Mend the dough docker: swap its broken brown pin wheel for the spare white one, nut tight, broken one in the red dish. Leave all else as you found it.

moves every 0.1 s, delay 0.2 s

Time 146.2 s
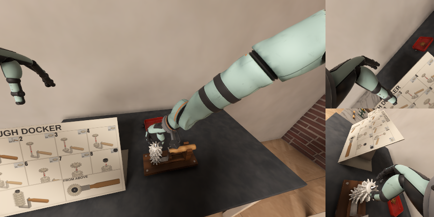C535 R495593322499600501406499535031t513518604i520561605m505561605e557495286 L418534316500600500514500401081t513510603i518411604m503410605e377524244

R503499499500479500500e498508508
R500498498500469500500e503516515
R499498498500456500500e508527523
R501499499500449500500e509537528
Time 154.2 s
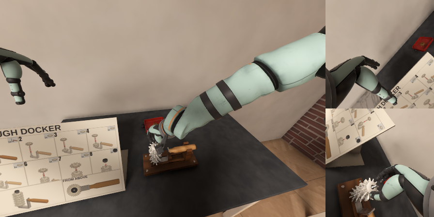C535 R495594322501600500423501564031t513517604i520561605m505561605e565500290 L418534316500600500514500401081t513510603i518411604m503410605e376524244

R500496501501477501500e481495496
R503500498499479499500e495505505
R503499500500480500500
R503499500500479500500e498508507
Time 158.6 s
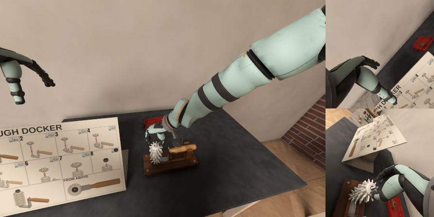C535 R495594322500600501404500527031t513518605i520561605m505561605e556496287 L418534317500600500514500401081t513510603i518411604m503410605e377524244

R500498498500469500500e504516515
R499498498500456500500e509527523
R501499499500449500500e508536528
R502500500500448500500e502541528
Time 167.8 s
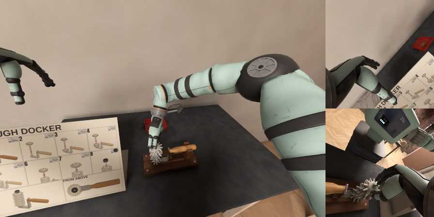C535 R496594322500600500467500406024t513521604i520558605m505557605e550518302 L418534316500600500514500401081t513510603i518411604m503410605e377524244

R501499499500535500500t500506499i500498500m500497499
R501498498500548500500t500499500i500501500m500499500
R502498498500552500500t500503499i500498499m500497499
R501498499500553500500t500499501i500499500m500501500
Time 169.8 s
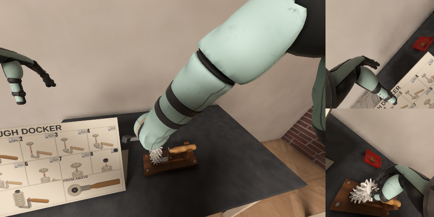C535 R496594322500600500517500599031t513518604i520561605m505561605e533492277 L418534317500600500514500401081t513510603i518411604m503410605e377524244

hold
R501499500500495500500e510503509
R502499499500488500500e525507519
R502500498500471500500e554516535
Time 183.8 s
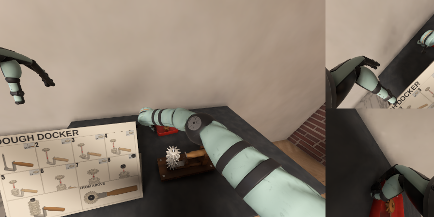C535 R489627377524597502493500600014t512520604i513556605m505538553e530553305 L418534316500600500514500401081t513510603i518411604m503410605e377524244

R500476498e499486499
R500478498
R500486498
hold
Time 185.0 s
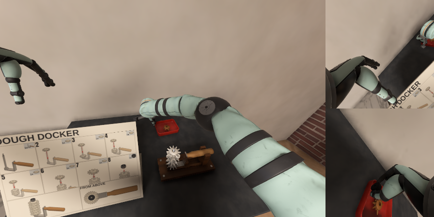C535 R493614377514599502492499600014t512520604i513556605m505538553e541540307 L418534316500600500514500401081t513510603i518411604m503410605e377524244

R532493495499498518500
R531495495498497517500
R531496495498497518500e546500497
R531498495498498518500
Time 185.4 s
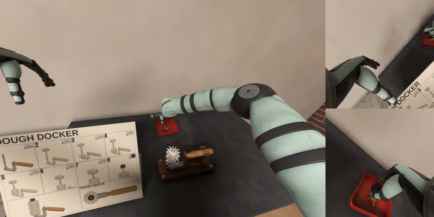C535 R505612375487599500488498599014t513520604i513556605m505538553e563534308 L418534316500600500514500401081t513510603i518411604m503410605e377524244

R531500495499498518500
R532501495499497518500
R532502494498497518500
R530502494498498518500
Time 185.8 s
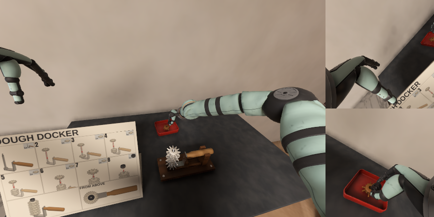C535 R517611373461592498485496599014t513520604i513556605m505538553e583536304 L418534316500600500514500401081t513510603i518411604m503410605e377524244

R528503494499498518500
R529502495499498518500
R532501496499498518500
R532502495500497518500
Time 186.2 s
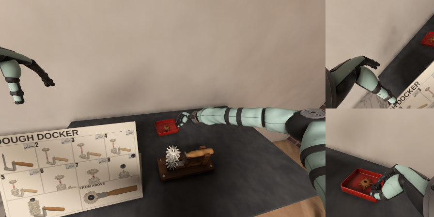C535 R529613372439579494483495598014t513520604i513556605m505538553e602553296 L418534316500600500514500401081t513510603i518411604m503410605e377524244

R529506495500497518500
R526511496499498517500
R521519496500499513500e496546485
R514525496500499507500e489542489
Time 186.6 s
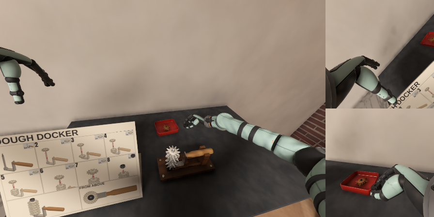C535 R541615370421561491481491598014t513520604i513556605m505538553e609576286 L418534316500600500514500401081t513510603i518411604m503410605e376524244

R507523497t500509498e487531495
R502518498500500501500e488521498
R499511499e490515499
R499506499e493510500
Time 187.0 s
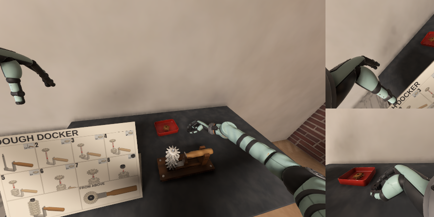C535 R546625370417556490481490598014t513520604i513556605m505538553e605589282 L418534316500600500514500401081t513510603i518411604m503410605e376524244

R500505498e494508500
R499504499e494507501
R500502499e495504501
Rt500506499i501494499
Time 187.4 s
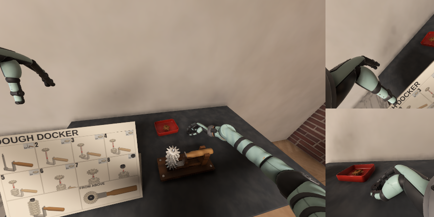C535 R545628370417555490481490598014t513520604i513556605m505538553e603593282 L418534316500600500514500401081t513510603i518411604m503410605e376524244

Rt500502500i500498500
Rt500499500i500501500
Rt500499500
Rt500498500i500502500
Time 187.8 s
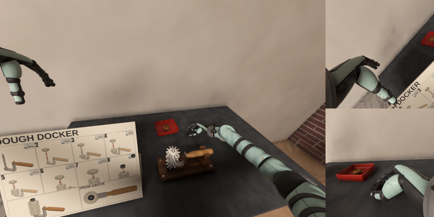C535 R545629370417555490481490598015t512519605i512557605m505538553e603593282 L418534316500600500514500401081t513510603i518411604m503410605e376524244

Rt500498500i500502500
Rt500496500i500505500m500500501
Rm500499505
Rm500500505
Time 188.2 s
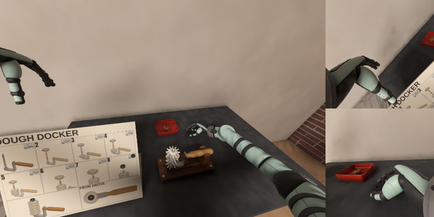C535 R545629370417555490481490598019t512517605i512560605m505538553e603593282 L418534316500600500514500401081t513510603i518411604m503410605e376524244

Rt501499500i500502500m500500505
Rm500500505
hold
hold
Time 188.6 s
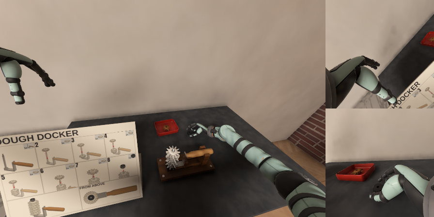C535 R546629370417555490481490598023t513515605i512563605m505537559e603593282 L418534316500600500514500401081t513510603i518411604m503410605e376524244

hold
Rm500500501
R499498499
R498498500
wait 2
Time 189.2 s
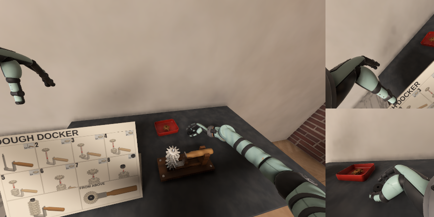C535 R545629370417555490481490598023t513515605i512564605m505537562e603593282 L418534316500600500514500401081t513510603i518411604m503410605e376524244

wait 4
Rt500495500i500505500
hold
Rt500496500
hold
hold
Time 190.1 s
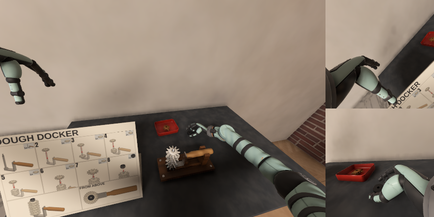C535 R545629370417555490481490598029t513511605i512568605m505537562e603593282 L418534316500600500514500401081t513510603i518411604m503410605e377524244

hold
R500495499t500495500i500505500
R500490498t500493500i500507500
R499487498500498496500
R499487499501496489500t500496500
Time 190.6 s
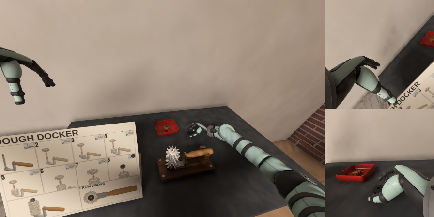C535 R545627370417555490481490598035t513507605i512572605m505537562e604592282 L418534316500600500514500401081t513510603i518411604m503410605e376524244

R499487499502495485500
R499487499502494484500
R500488499501494484500
R501488498501494484500
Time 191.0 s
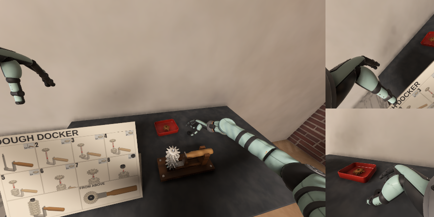C535 R545623370431571486472492596040t512503605i512575605m505537562e606583285 L418534316500600500514500401081t513510603i518411604m503410605e376524244

R500488497501494484500
R500488498502494484500
R501490498501496488500
R500495498500498494500
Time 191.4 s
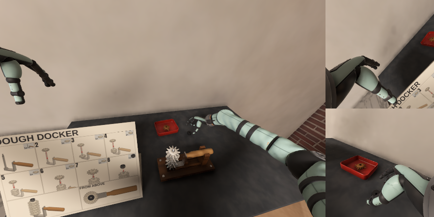C535 R546619369452586482463498593040t512503605i512575605m505537562e607573289 L418534316500600500514500401081t513510603i518411604m503410605e376524244

hold
hold
R500498499
Ri501501500
Rt500497500i502505500m499500509
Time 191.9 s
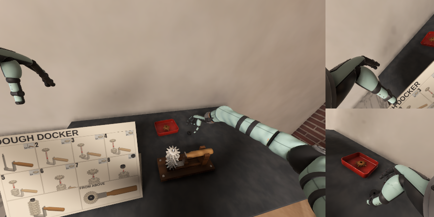C535 R546618369457588481461500592040t512503605i512575605m505537562e606571290 L418534316500600500514500401081t513510603i518411604m503410605e376524244

Rt500492500i504509500m499510528
Rt500488499i505511499m499535540
Rt500489499i506509499m501547533
Rm501541517
Rm501526503
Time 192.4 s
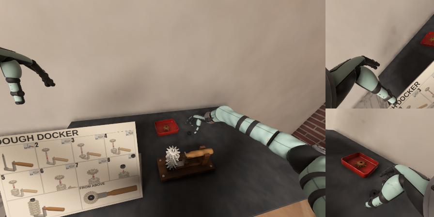C535 R546618369457588481461500592063t512494604i517585605m504554597e607571290 L418534316500600500514500401081t513510603i518411604m503410605e376524244

hold
hold
R500500499504496494500t500507501i500495501m500494499
R499501498508493489500t500513502i500489501m500489500
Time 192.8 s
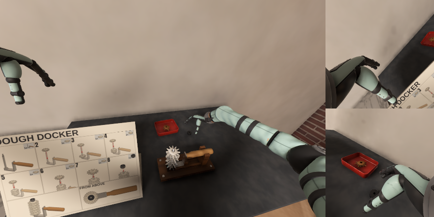C535 R546618369457588481461500592081t512490603i520589604m505589606e607571290 L418534316500600500514500401081t513510603i518411604m503410605e376524244

R498501498508492487500t500516501i500488501m500489500
R498501498508492486500t500513500i500489500m500488500
R497502498508491486500t500510500i500490500m500488500
R498502499508491487500t500505500i500491500m500490500
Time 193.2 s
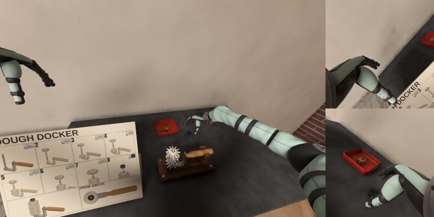C535 R546619369474596487452498588062t513503605i520577606m505578605e606569291 L418534316500600500514500401081t513510603i518411604m503410605e376524244

R498503498508492487500t500505500i500496500m500495500e496494504
R499502498508493487500t500501500i500500499m500499500
R499500498505495492500t500505500i500499500m500498500
Rt500501500i500498500m500499500
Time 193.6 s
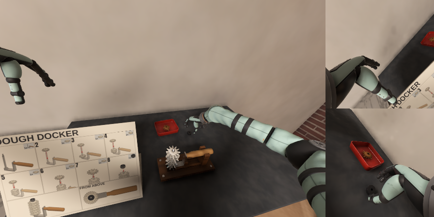C535 R546621369495600498441499580045t513510605i520569606m505568605e605567293 L418534316500600500514500401081t513510603i518411604m503410605e377524244

Rt500503500m500498500
Rt500499500m500500499
Rm500500499
Rt500499500m500501500
hold
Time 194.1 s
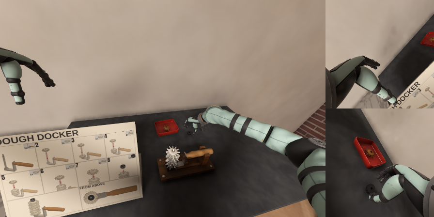C535 R546622369500600500438500579042t513512605i520567606m505567605e605567293 L418534316500600500514500401081t513510603i518411604m503410605e377524244

Rm500500501
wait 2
R500506498
R500512498500501500500
R500512499
R500511499
R500508498
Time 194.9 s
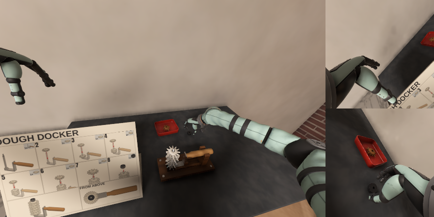C535 R546626369500600500439500579042t513512605i520567606m505567606e604569293 L418534316500600500514500401081t513510603i518411604m503410605e377524244

R500505499
R500502499
hold
hold
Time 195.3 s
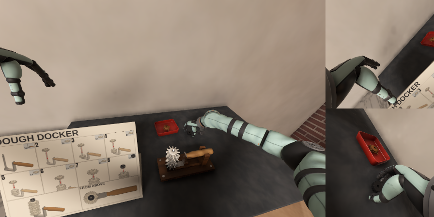C535 R546629369500600500439500579042t513512605i520567606m505567606e603571293 L418534316500600500514500401081t513510603i518411604m503410605e377524244

Rt500503500i500497500m500497500
Rt500508500i500491500m500491500
Rt500512500i500488500m500488500
Rt500503500i500496500m500497500
Rt500506499i500497499m500497499
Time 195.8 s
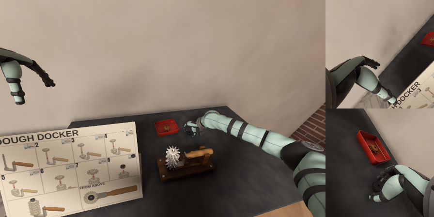C535 R546629369500600500439500579033t513516605i520562606m505562606e603571293 L418534316500600500514500401081t513510603i518411604m503410605e377524244

Rt501510498i499496499m500495498
Rt501515496i499492498m500492497
hold
Rm500492498
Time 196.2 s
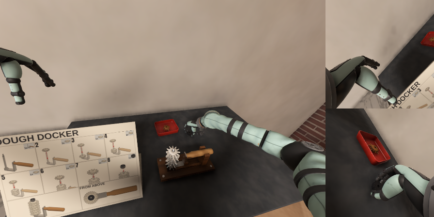C535 R546629369500600500439500579022t513522604i520556605m505558605e603571293 L418534316500600500514500401081t513510603i518411604m503410605e377524244

hold
Rt500508498i500496499m500494498
hold
hold
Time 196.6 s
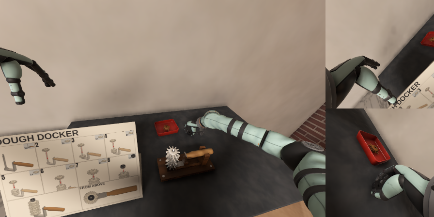C535 R546629369500600500439500579021t513523604i520556605m506557606e603571293 L418534316500600500514500401081t513510603i518411604m503410605e377524244

R500486498500498500500i499497499
R499472496500496500500
R493466487500492500500
R486466476500487500500
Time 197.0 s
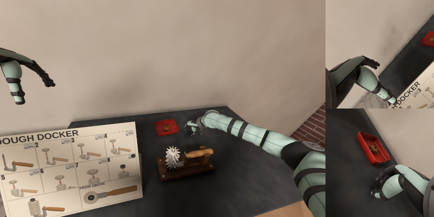C535 R546626368500600500437500578021t513522604i520555605m506557605e605568292 L418534316500600500514500401081t513510603i518411604m503410605e377524244

R481469469500485500500t500510497i499496499
R479471465499484500500t500511497m499493498
R478472464499484500500t501513497i499495499
R478473464499484500500
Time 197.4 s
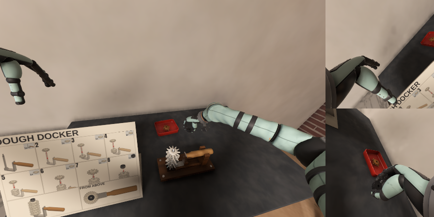C535 R539612358500600501424500564021t513522604i520555605m506557605e608561290 L418534316500600500514500401081t513510603i518411604m503410605e376524244

R478473463499484500500i500495499
R478473463499484500500
R479472464499484501500
R479473464499484501500
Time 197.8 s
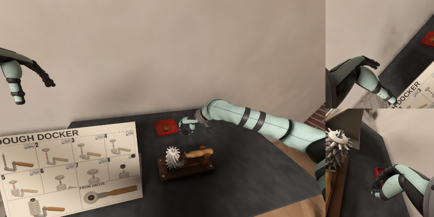C535 R529600342501600501410500544021t513523604i520556605m505557605e610556290 L418534316500600500514500401081t513510603i518411604m503410605e377524244

R478473463499484500500
R478473464499485500500
R479477466499486500500
R482484470499487500500
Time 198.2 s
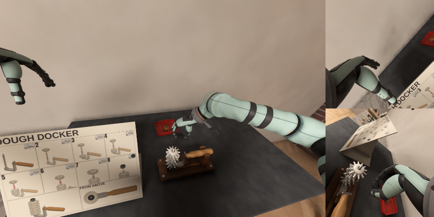C535 R520589327500600501402500521021t513523604i520556605m505557605e608551292 L418534316500600500514500401081t513510603i518411604m503410605e377524244

R489498481499490500500
R495508491499494501500t499510497i499496499
R499507497t499508498m500494498
Ri499497499
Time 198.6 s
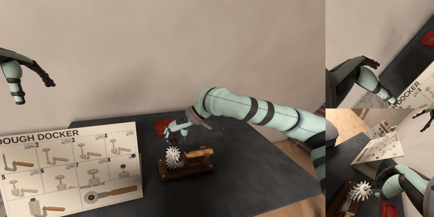C535 R514585316501600500400501505021t513523604i520556605m505557605e605552294 L418534317500600500514500401081t513510603i518411604m503410605e377524244

hold
hold
R502502497
R503505497500499500500
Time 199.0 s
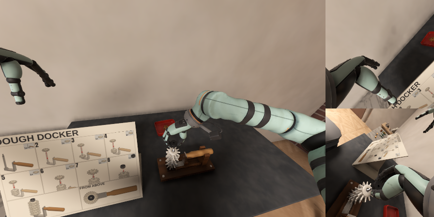C535 R513587316500600500400500504021t512522604i520556605m505557605e605552294 L418534316500600500514500401081t513510603i518411604m503410605e377524244

R502505498
R501504498
R501502499
R500501499
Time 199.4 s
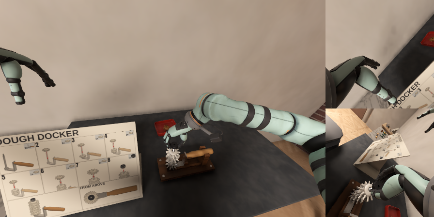C535 R514589315500600500400500503021t512522604i520556605m505557605e606554293 L418534316500600500514500401081t513510603i518411604m503410605e377524244

R500500499
hold
hold
R501500499
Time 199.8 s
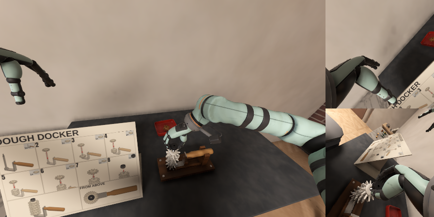C535 R514590315500600500400500503021t512522604i520556605m505557605e606554293 L418534316500600500514500401081t513510603i518411604m503410605e377524244

R500501499
R500502499501500500500
R500503499
R501503499
R501502499
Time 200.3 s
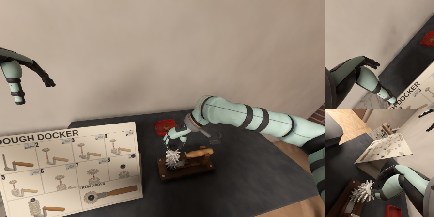C535 R514591316500600500400500503021t512522604i520556605m505557605e606555293 L418534316500600500514500401081t513510603i518411604m503410605e377524244

R501502498
R500503498
R500502499
hold
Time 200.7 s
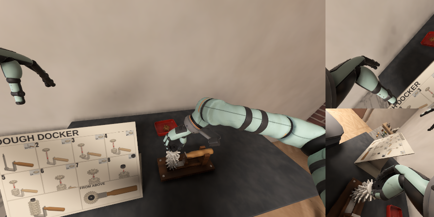C535 R514593315500600501400500503021t512522604i520556605m505557605e606556293 L418534316500600500514500401081t513510603i518411604m503410605e377524244

hold
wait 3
R501500500500505500500
R501500501499513500500
R501500500499528499500t501510498m500493498
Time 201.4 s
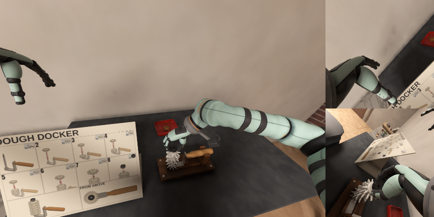C535 R514593316500600500400500504021t512522604i520556605m505557605e606556293 L418534316500600500514500401081t513510603i518411604m503410605e377524244

R501500500500542499500t502511497i500496499m500492497
R501500499500548500500t502512497i500495499
R501500499500550500500
R501500500501550500500
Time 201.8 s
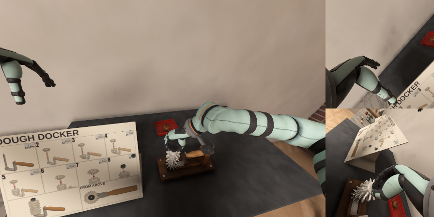C535 R514594316501600499414501550021t512523604i520556605m505557605e606550293 L418534317500600500514500401081t513510603i518411604m503410605e377524244

R501500500501550500500
R501500499501550499500
R501500499501549499500
R502499499501539499500
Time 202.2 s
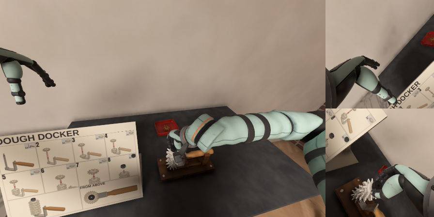C535 R514594316500600499473501596021t513523604i521555605m505557605e593542301 L418534317500600500514500401081t513510603i518411604m503410605e377524244

R502499499501528499500
R502500499500524499500
R501501498499523499500t500511497i499496499m500493498e468462495
R501500499500520500500t500505499i500498500m500497499e463442485
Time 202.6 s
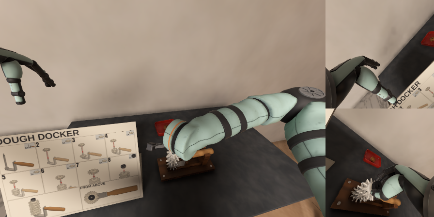C535 R514594316500600500527500596021t513523604i520555605m505557605e578531304 L418534317500600500514500401081t513510603i518411604m503410605e377524244

R502499499500515500500t500499500i500501500m500501500e465447480
R502498499500505500500t500499500e481471486
R502498500500495500500t500498500i500502500m500502500
R502498500500477500500t500498500i500502500m500502500
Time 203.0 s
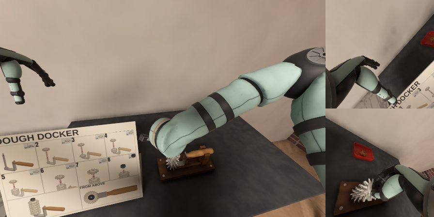C535 R514593316500600500550500587023t513521604i521556605m506558605e565510298 L418534316500600500514500401081t513510603i518411604m503410605e377524244

R502499500500458500500t500498500i500503500m500503500
R501499499500449501500m500501500
R501498498500446501500
R501498499500445501500t500499500
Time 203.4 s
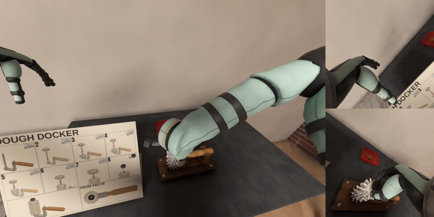C535 R514594316501600499508501600028t513519604i521559605m506561605e582518298 L418534316500600500514500401081t513510603i518411604m503410605e377524244

R501498500500446501500t500499500i500501500
R501498500500448502500e531515484
R501498500500451502500t500499500
R501498500500453502500e510516497
